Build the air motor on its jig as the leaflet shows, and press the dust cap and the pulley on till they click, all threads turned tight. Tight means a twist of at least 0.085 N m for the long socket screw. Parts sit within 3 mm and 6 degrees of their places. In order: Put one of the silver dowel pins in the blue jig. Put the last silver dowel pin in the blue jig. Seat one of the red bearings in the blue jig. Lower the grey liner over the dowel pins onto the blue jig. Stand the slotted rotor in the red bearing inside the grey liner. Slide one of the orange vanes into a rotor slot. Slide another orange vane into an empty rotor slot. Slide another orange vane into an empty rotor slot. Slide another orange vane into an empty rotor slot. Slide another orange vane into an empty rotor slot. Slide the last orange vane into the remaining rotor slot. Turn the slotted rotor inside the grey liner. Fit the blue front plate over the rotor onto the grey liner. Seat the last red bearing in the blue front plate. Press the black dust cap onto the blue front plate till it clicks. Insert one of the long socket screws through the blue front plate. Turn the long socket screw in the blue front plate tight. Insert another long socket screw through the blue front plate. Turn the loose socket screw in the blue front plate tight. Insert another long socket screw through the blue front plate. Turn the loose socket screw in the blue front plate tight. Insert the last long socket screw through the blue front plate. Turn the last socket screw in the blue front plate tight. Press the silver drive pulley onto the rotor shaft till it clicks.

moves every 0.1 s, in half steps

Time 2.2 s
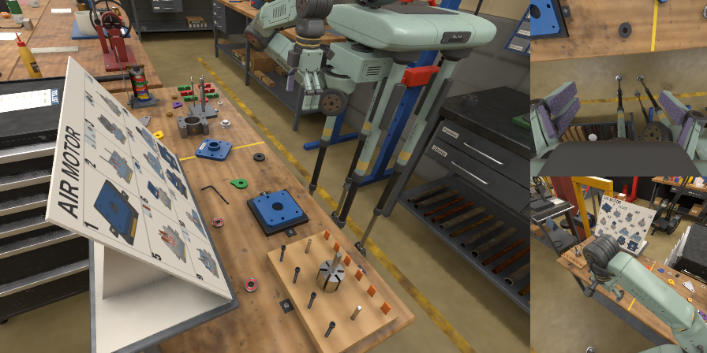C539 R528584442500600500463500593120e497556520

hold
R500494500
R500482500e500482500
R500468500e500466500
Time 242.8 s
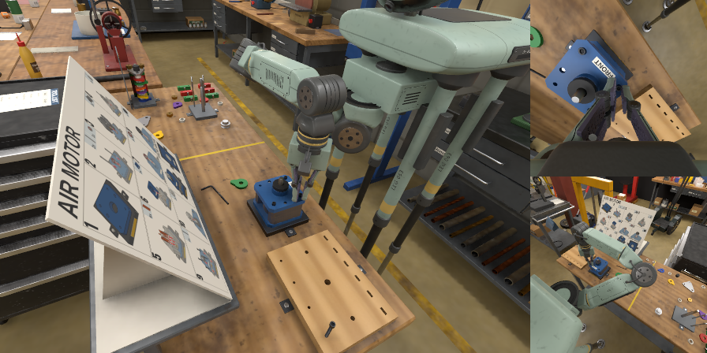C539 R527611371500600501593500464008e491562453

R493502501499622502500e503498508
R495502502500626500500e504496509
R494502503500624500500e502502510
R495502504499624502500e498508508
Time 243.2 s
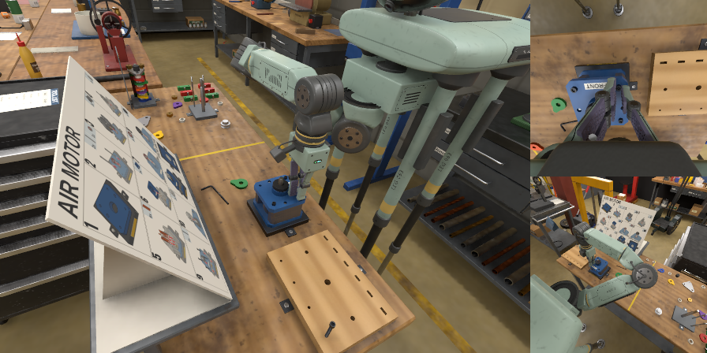C539 R526611372501600500529500404008e491562454

R497502505499622502500e506496510
R497502505499622502500e510490512
R500502504500622500500e524466519
R500502504500616500500e519472515
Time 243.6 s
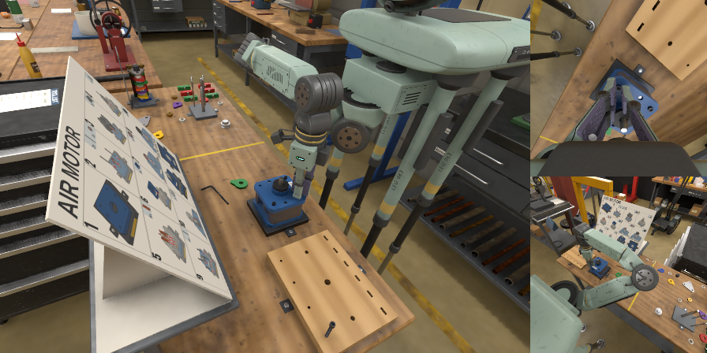C539 R526611373501600500445500416008e493560457

R501502503500576500500e508488506
R499502502500530500500
hold
hold
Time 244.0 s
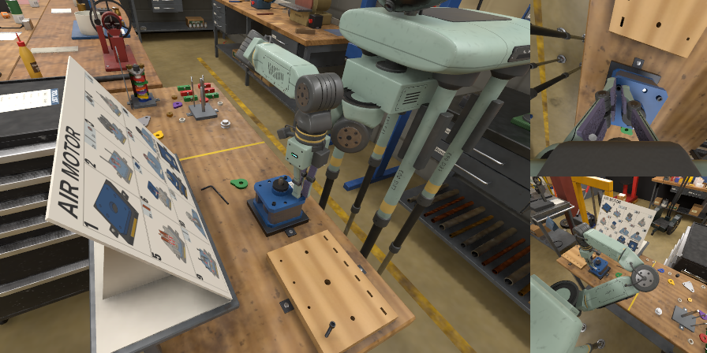C539 R527611373501600500427500431008e494558458

R497500501501498503506
R498500499501490503500
R499502497500452500500e479532484
R503502495500412500500
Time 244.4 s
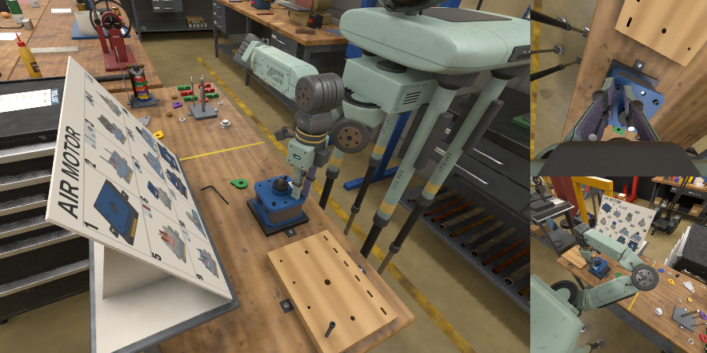C539 R526611373500600500444500417014e493560457

R503500495500390500500e459570463
R505500496500384500500
R505502498500384500500e481538476
R503500499500388500500e497504492
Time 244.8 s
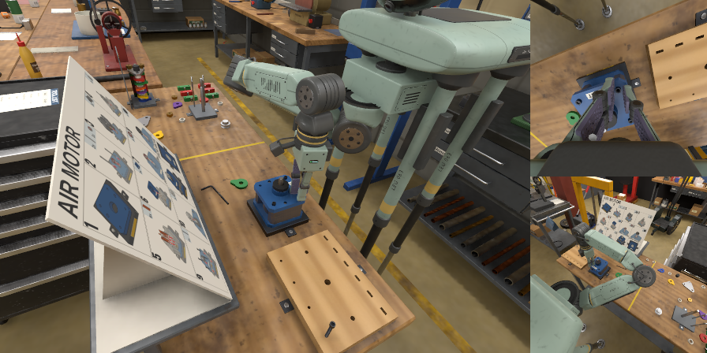C539 R527612372500600500522500403014e486572450

R502500501502384501500e503490499
R500500500500382500500e505488503
R500500500500384500500e502494505
R500500500500384500500e499502497
